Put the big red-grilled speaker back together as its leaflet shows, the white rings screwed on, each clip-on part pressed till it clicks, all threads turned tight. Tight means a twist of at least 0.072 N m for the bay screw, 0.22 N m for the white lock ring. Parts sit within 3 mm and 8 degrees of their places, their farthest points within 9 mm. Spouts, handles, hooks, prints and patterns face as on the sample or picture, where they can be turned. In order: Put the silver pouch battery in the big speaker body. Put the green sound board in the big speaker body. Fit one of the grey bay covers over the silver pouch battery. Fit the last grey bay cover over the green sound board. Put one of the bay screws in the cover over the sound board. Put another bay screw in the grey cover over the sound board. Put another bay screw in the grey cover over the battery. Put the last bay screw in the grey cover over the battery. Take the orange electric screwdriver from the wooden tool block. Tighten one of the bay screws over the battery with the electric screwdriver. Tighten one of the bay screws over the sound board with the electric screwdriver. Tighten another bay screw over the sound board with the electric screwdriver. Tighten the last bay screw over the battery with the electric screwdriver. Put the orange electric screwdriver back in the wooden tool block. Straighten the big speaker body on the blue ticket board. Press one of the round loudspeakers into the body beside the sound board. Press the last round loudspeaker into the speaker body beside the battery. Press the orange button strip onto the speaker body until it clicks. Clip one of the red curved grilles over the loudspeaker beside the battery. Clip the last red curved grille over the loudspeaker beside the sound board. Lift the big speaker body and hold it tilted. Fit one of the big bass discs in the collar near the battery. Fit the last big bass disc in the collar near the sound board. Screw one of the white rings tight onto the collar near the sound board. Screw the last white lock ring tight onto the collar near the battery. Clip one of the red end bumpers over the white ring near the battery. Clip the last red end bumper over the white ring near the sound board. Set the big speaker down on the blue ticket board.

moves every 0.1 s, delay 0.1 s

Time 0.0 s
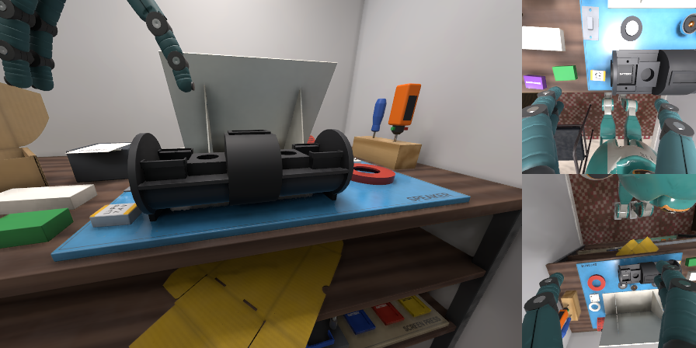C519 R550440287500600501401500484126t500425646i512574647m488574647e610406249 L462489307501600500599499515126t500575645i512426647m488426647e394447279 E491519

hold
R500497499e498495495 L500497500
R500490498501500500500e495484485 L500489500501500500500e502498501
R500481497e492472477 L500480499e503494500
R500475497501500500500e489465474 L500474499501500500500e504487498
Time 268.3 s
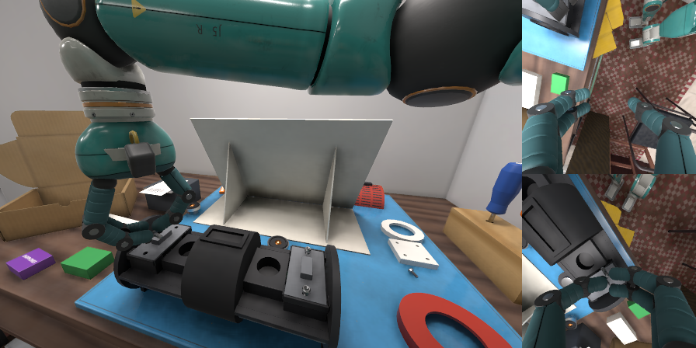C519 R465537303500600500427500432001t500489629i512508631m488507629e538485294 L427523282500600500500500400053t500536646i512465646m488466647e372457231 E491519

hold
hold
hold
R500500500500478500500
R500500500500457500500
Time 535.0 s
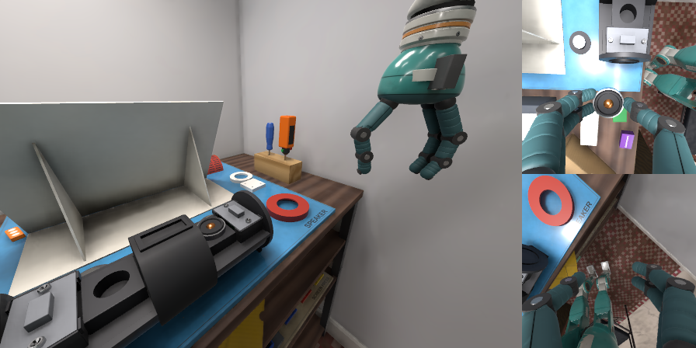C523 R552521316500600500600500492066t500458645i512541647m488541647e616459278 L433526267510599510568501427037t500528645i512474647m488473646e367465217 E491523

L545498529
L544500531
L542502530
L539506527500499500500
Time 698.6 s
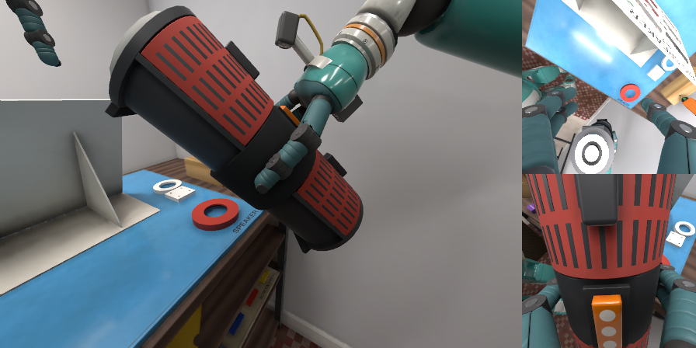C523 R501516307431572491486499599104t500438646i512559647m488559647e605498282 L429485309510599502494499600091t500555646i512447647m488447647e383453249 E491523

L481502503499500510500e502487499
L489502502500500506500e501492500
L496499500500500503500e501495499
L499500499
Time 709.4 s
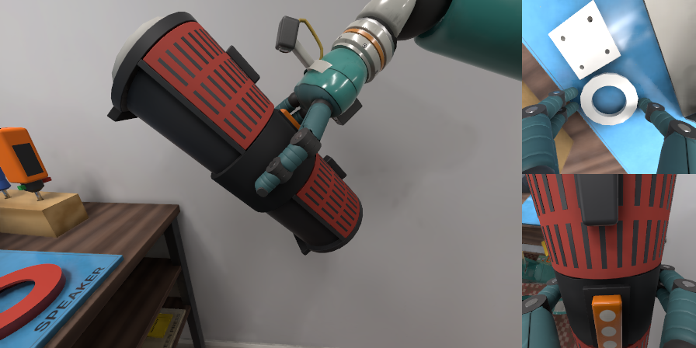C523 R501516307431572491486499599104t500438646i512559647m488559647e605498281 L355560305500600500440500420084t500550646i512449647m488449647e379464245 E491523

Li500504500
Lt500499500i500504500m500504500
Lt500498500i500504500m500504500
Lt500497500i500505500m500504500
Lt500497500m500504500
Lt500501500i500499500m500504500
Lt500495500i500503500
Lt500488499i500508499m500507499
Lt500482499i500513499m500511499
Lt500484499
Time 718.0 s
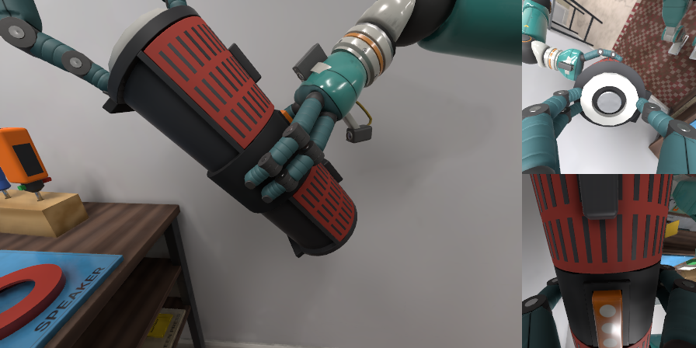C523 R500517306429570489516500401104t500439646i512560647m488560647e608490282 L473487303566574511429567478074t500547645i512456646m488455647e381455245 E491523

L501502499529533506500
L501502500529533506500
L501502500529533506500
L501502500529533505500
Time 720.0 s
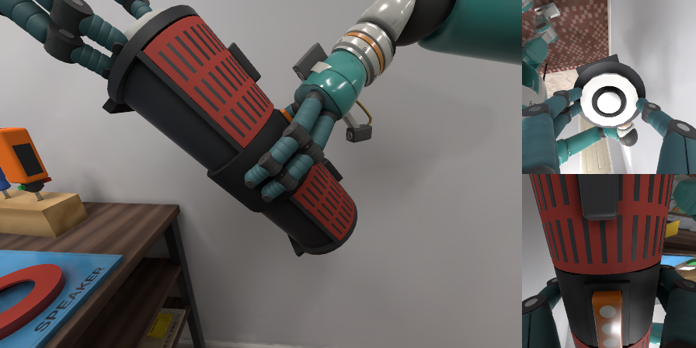C523 R500516306429570489516500401104t500439646i512560647m488560647e608490282 L473487303565575511517472594074t500547645i512456646m488455646e383471250 E491523

L502501500508508501500
L502501500506507501500
L501500500506506501500
L501500500506506501500
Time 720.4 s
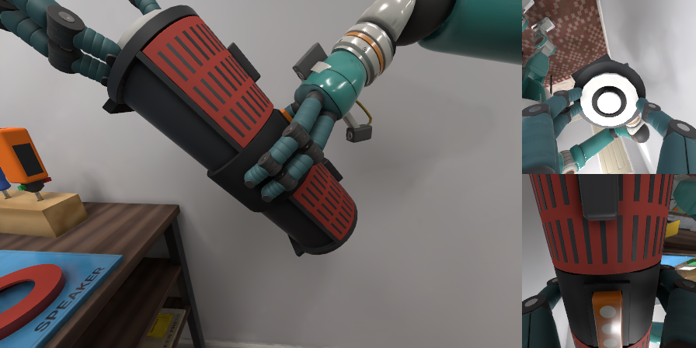C523 R500516306429570489515500401104t500439646i512560647m488560647e608490282 L473487303565575511528463588074t500547645i512456646m488455646e383472250 E491523

L502501499506507501500
L502501499507507501500
L501501500507507501500
L501501500506507501500
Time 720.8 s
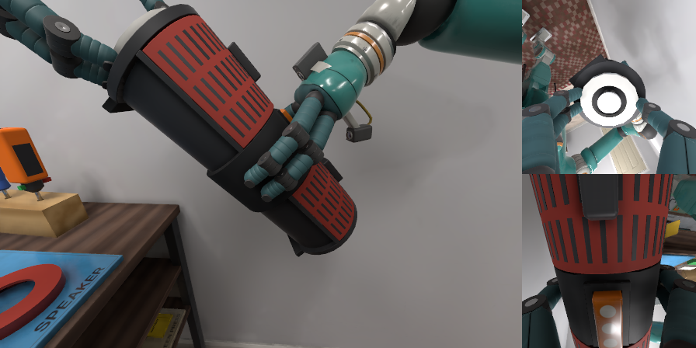C523 R500516306429570489515501401104t500439646i512560647m488560647e608490282 L473487303565575511537455581074t500547645i512456646m488455646e383473251 E491523

L501501500506507501500
L501501500506507501500
L502501500506507501500
L502501499505505500500
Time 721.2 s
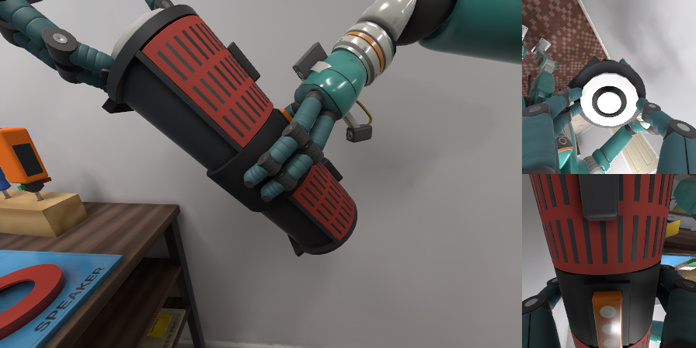C523 R500516306429570490515501401104t500439646i512560647m488560647e609490282 L473487303565575511546449573074t500547645i512456646m488455646e384474251 E491523

L501501499503503500500
L501500500503503501500
R501498500500500500500 L500500499500500500500
hold
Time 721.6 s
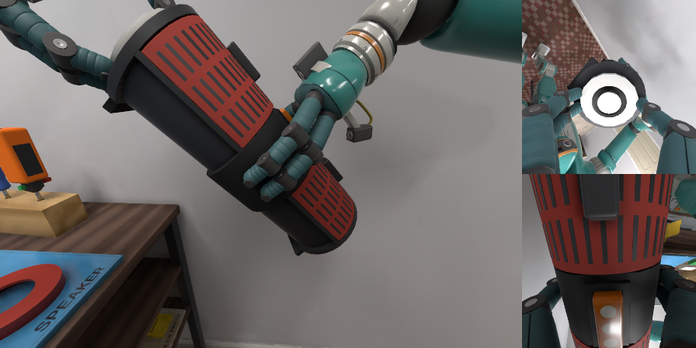C523 R500516306429570491514501401104t500439646i512560647m488560647e609490282 L473487303566575511548447570074t500547645i512456647m488455646e384475251 E491523

hold
hold
hold
L500500500502502500500
L500499500503503501500
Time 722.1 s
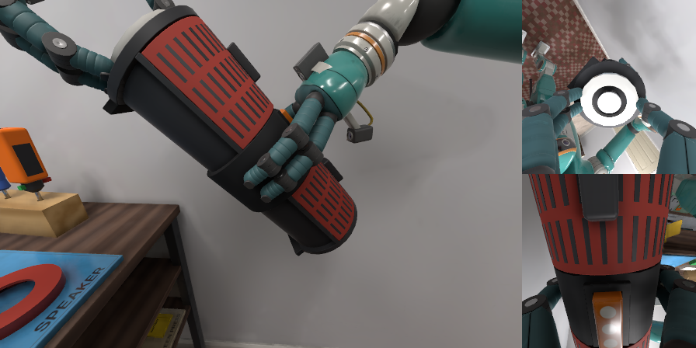C523 R500516306429570491514502401104t500439646i512560647m488560647e609490282 L473487302566574511547448571074t500547645i512456647m488455646e383475251 E491523

hold
R501497499498498499500 L501500499502502500500
hold
hold
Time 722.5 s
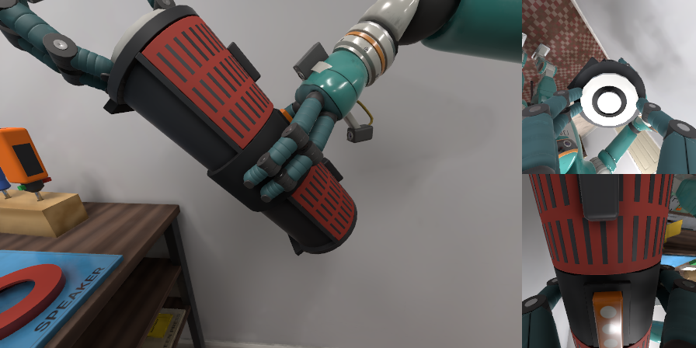C523 R500516306429570490515501401104t500439646i512560647m488560647e609490282 L473487303566574512548447570074t500547645i512456647m488455646e383475251 E491523

L500499499499499500500t500487499i500511499m500510499
L500500499498498500500t500496500i500504500m500503500
L499499500t500501500i500499500m500499500
Lt500502500i500498500m500498500
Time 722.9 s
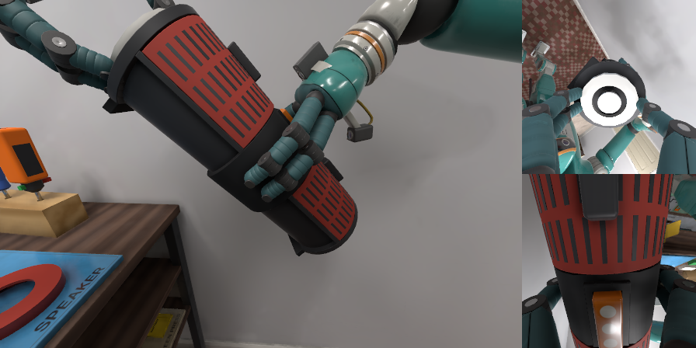C523 R500516306429570490515501401104t500439646i512560647m488560647e609490282 L473487302566574511546449572076t500548645i512455647m488455646e383475251 E491523

L498497499t500503500i500497500m500497500
L498497499t500504500i500496500m500496500
R501498500500500500500 L497497499500500500500t500507500i500492500m500492500
L497496499t500505500
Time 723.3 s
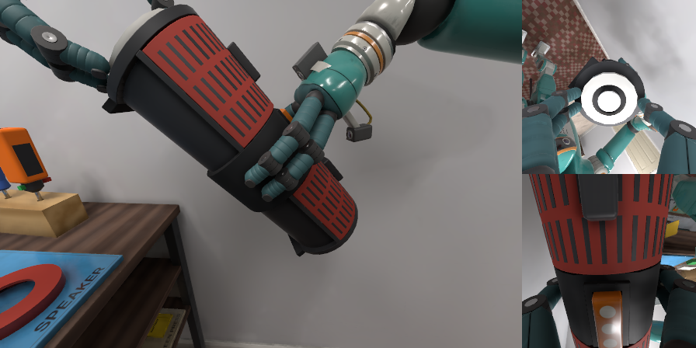C523 R500516306430570489516500401104t500439646i512560647m488560647e608490282 L472486302566574511546448572083t500552645i512452647m488451647e383474250 E491523

L495495499
L494493498
R500497499501500500500 L493491498
L493491498
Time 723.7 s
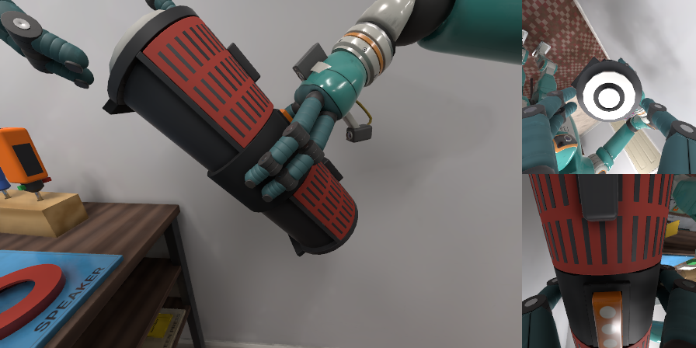C523 R500516306430570489516500401104t500439646i512560647m488560647e608490282 L470484302566574511546448572093t500556645i512446647m488445647e382473249 E491523

L495494499
hold
hold
hold
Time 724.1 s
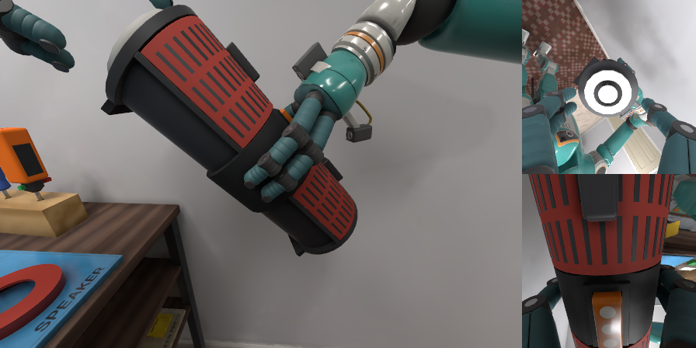C523 R500516306429570489516501401104t500439646i512560647m488560647e608490282 L468482302566574511546448572093t500556645i512446647m488445647e382472249 E491523

L496496498t500507500i500493500m500494500
L491493498499499500500t500514500i500485500m500485500
R501497500 L486499497492491501500t500512501i500486500
R501498500500501500500 L482508496485483503500t500509500
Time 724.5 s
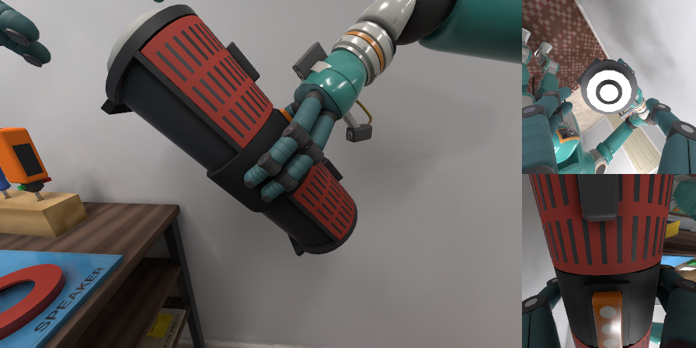C523 R500516306429570489516501401104t500439646i512560647m488560647e608490282 L465481301565575511542452577117t500567646i512433647m488433647e380471247 E491523

L480517496479476504500
L480522496477472504500e491491487
L480525496477470505500e492491487
L480525496477469505500e493493488
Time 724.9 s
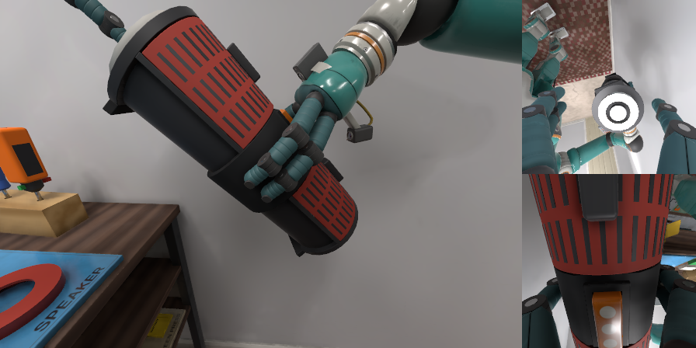C523 R500516306429570490515501401104t500439646i512560647m488560647e609490282 L455490300555583509508484598124t500571645i512430647m488430646e376467241 E491523

L480525495479468505500
L479526496480467506500
L480525496481467506500
L480525496482466505500
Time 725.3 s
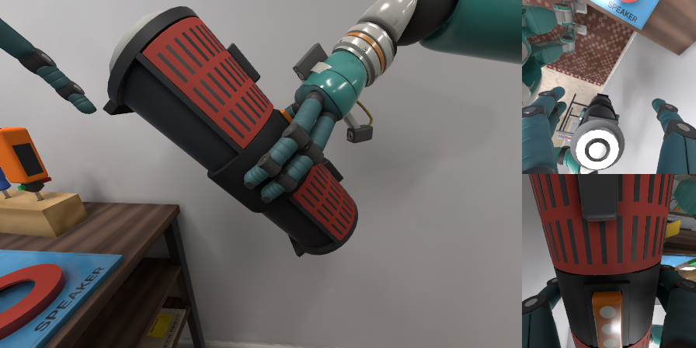C523 R500516306429570490515501401104t500439646i512560647m488560647e609490282 L446501298544590508459512590124t500571645i512430647m488430646e374466237 E491523

L480525496483465505500
L480525496484465506500
L480526496485464506500e498496495
L480525496486464507500
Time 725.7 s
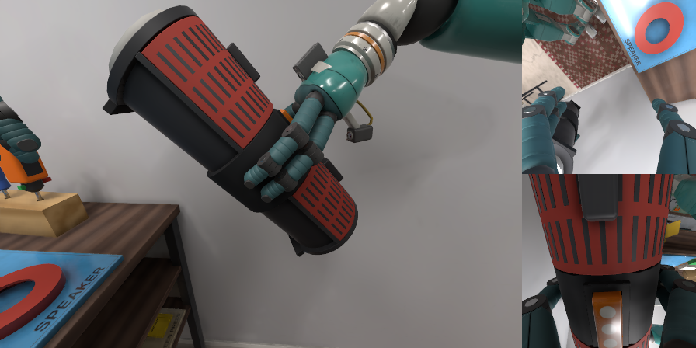C523 R500516306429570490515501401104t500439646i512560647m488560647e609490282 L437513296532595505418525551124t500571645i512430647m488430646e373465234 E491523

L480525496488464507500
L480525496489463507500
L480525496490463507500
L480525496491463507500
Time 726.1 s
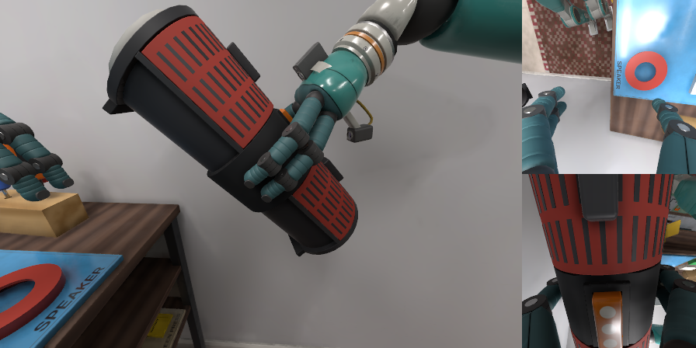C523 R500516306429570490515501401104t500439646i512560647m488560647e609490282 L427524294519598503402519495124t500571645i512430647m488430646e372466232 E491523

L480526496493462507500
L480526496494462507500
L480527495495462507500
L481528496496465508500e500505500
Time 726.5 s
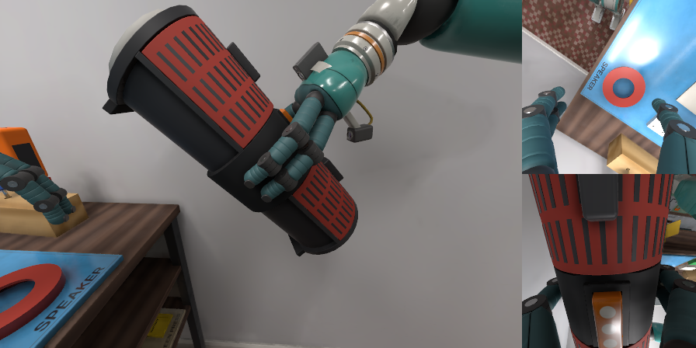C523 R500516306429570490515501401104t500439646i512560647m488560647e609490282 L418536293507600501420506441124t500571645i512430647m488430646e371469231 E491523

L486531497498474506500
L493531499499484503500
L497526499500493501500
L499516500
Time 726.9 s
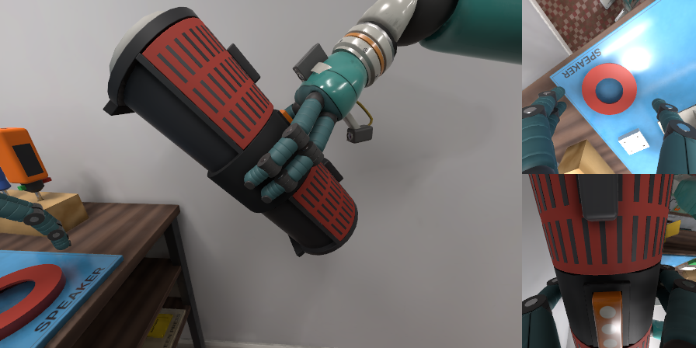C523 R500517306429570490515501401104t500439646i512560647m488560647e609490282 L414548292501600499438500421124t500571645i512430647m488430646e372472232 E491523

L500507500
L501502499
hold
hold
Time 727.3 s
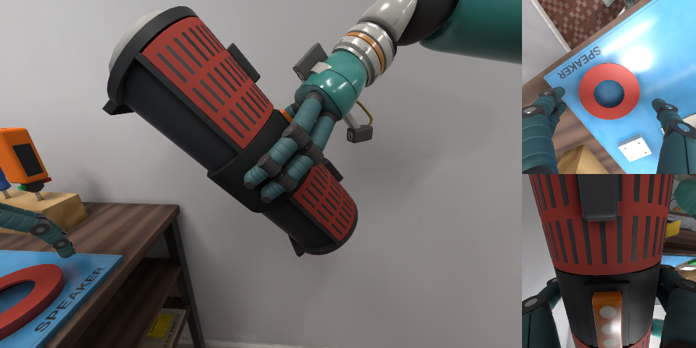C523 R500516306429570490515501401104t500439646i512560647m488560647e609490282 L414551292500600500438500421124t500571645i512430647m488430646e372474232 E491523

L499503501
L498507501
L498511501
L498513501
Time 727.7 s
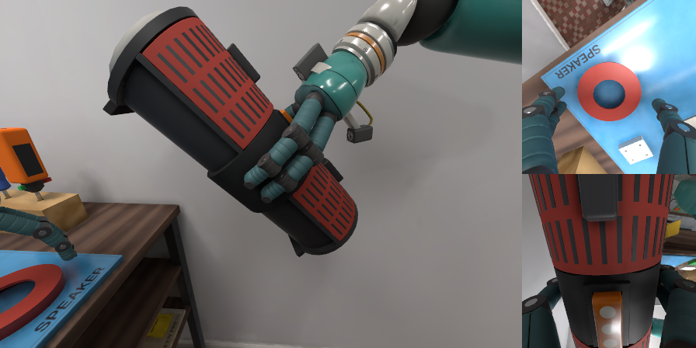C523 R500517306429570490515501401104t500439646i512560647m488560647e609490282 L413554292500600500438500421124t500571645i512430647m488430646e372476232 E491523

L499514500
L500513500
L500510500500500500500
L500507500
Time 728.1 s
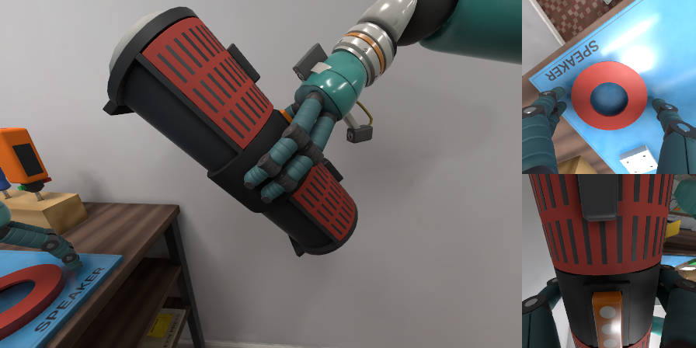C523 R500517306429570490515501401104t500439646i512560647m488560647e609490282 L413560293500600500438500421124t500571645i512430647m488430646e373479233 E491523

L500504500
Rt500538499i500470500m500468500
L500500499
hold
Lt500495500i500504500m500505500
Lt500494500i500505500
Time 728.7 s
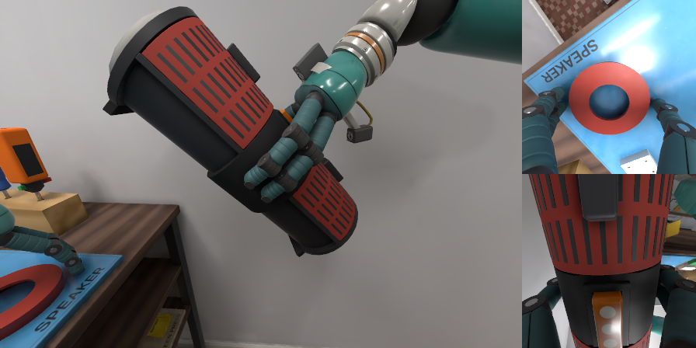C523 R500517306429570490515501401104t500439646i512560647m488560647e609490282 L413561292500600500438500421114t500566646i512435647m488435647e373479233 E491523

Li500505500m500505500
Lt500497500i500505500m500505500
Lt500498500i500505500m500505500
Lt500498500i500504500m500505500
Lt500497500i500504500m500505500
Lt500497500i500505500m500505500
Lt500501500m500500501
Lt500494501i500504501m500505501
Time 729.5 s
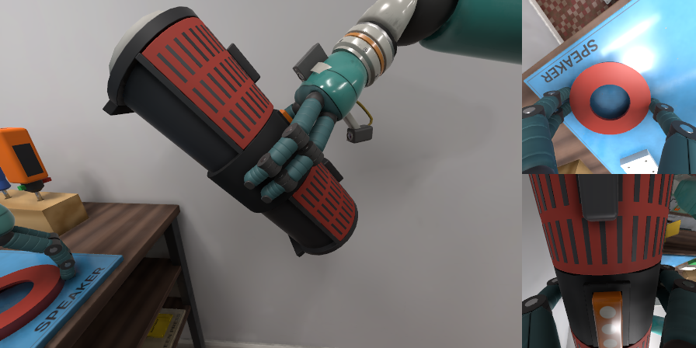C523 R500517306429570490515501401104t500439646i512560647m488560647e609490282 L413561292500600500438500421105t500564645i512442647m488442646e373479233 E491523

Lt500479502i500513501m500515501
Lt500465500i500523501m500526500
Lt500462499i500528500m500528500
Lt500462498i500529499m500530499
Li500530499
hold
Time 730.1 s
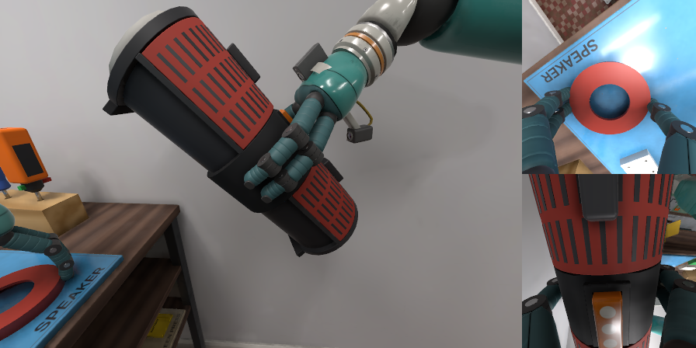C523 R500517306429570490515501401104t500439646i512560647m488560647e609490282 L413561292500600500438500421101t500561646i512443647m488443647e373479233 E491523

hold
L500495500
L500489500
L502480500
L506473500
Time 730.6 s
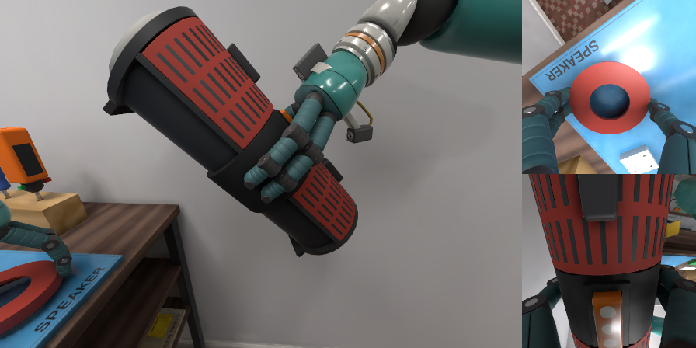C523 R500517306429570490515501401104t500439646i512560647m488560647e609490282 L413556293500600500438500421101t500561646i512443647m488443647e372477233 E491523

L517468502
L528465503e507487515
L534464504e510487520
R501497500 L537465504
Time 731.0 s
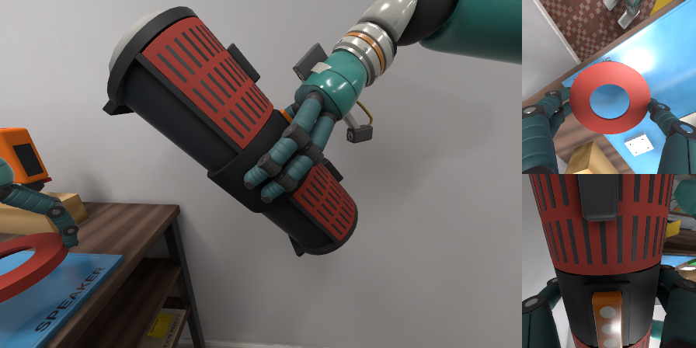C523 R500517306429570490515501401104t500439646i512560647m488560647e609490282 L422543294500600500438500421101t500561646i512443647m488443647e374473236 E491523

L537465505
L534466505
L529471503
L524477502
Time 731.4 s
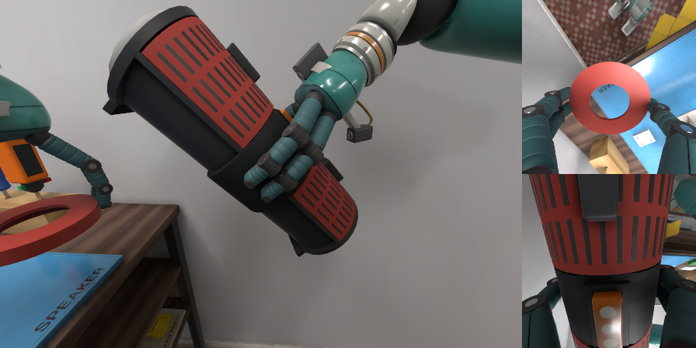C523 R500516306429570490515501401104t500439646i512560647m488560647e609490282 L439527296500600500439500421101t500561646i512443647m488443647e381468248 E491523

L516485502
L510490501500500500500
L504495500
hold
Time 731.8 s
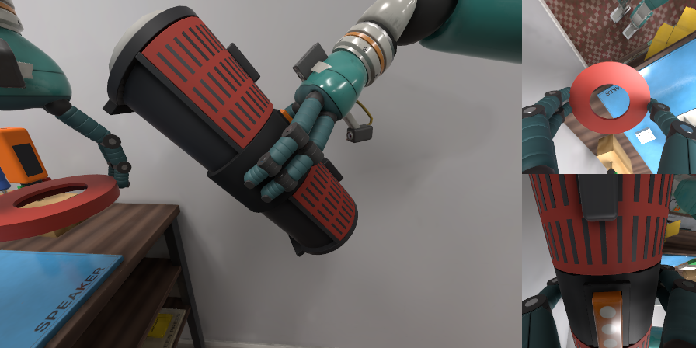C523 R500516306429570490515501401104t500439646i512560647m488560647e609490282 L444522297500600500439500421101t500561646i512443647m488443647e384466251 E491523

L500500500
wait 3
B500500502
B500500510
B499501520
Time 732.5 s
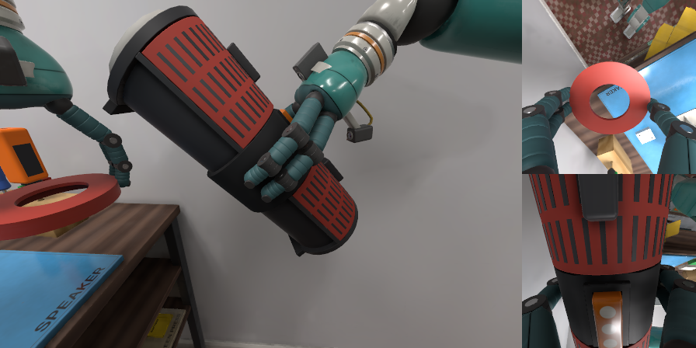C523 R500516306429570490515501401104t500439646i512560647m488560647e609490282 L444522297500600500439500421101t500561646i512443647m488443647e384466252 E491523

B498501531
B498501541
B498501550
B497502558
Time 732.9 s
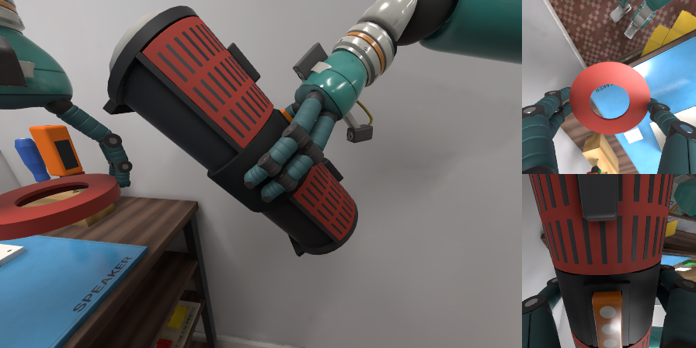C523 R500516306429570490515501401104t500439646i512560647m488560647e609490282 L444522297500600500439500421101t500561646i512443647m488443647e384466252 E491523

B497502564
B497502569
B496502574
B496502577
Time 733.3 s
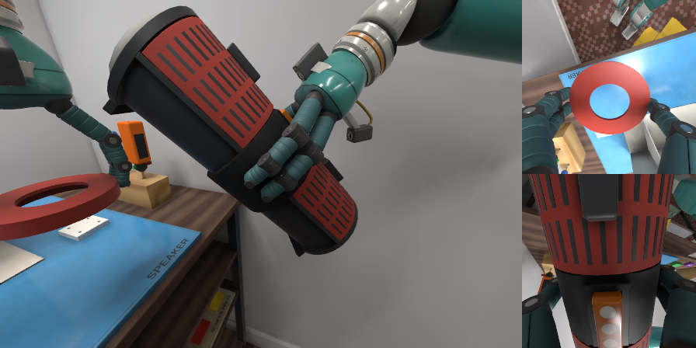C523 R500516306429570490515501401104t500439646i512560647m488560647e606490285 L444522297500600500439500421101t500561646i512443647m488443647e382466247 E491523

B496501578
B496501578
B496502576
B497502573
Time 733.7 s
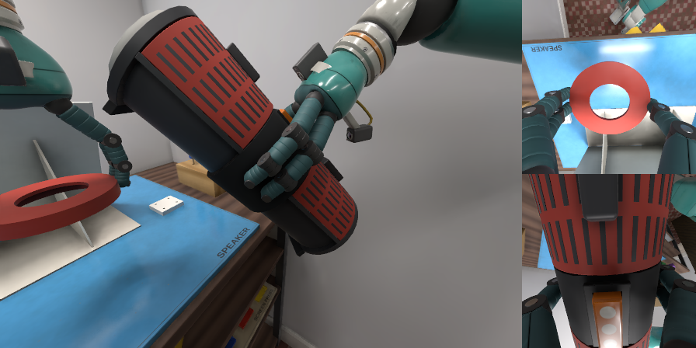C523 R500516306429570490515501401104t500439646i512560647m488560647e606490285 L444522297500600500439500421101t500561646i512443647m488443647e382466248 E491523

B497502568
B497502562
B497501555
B498501548
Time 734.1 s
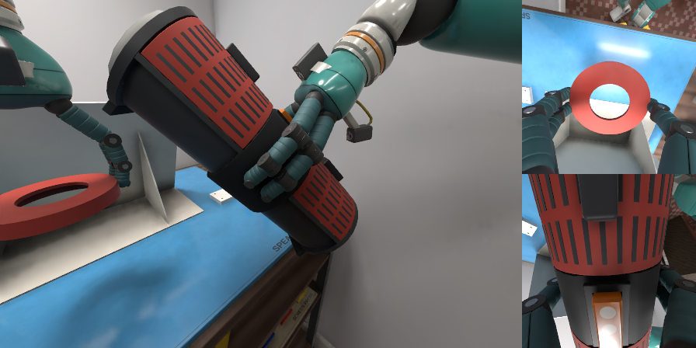C523 R500516306429570490515501401104t500439646i512560647m488560647e609490282 L444522297500600500438500421101t500561646i512443647m488443647e384466251 E491523

B498501539
B499501528
B499501518
hold
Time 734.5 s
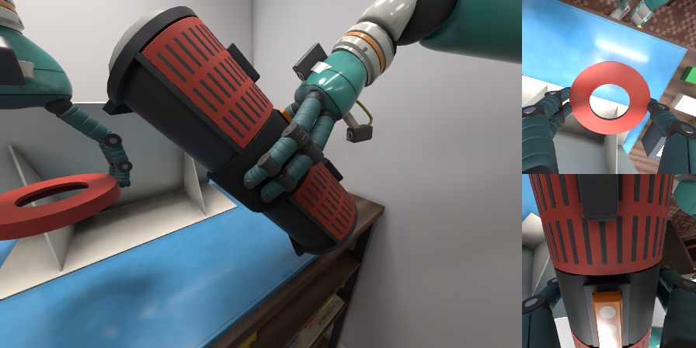C523 R500516306429570490515501401104t500439646i512560647m488560647e608490282 L444522297500600500438500421101t500561646i512443647m488443647e384466251 E491523

hold
hold
hold
hold
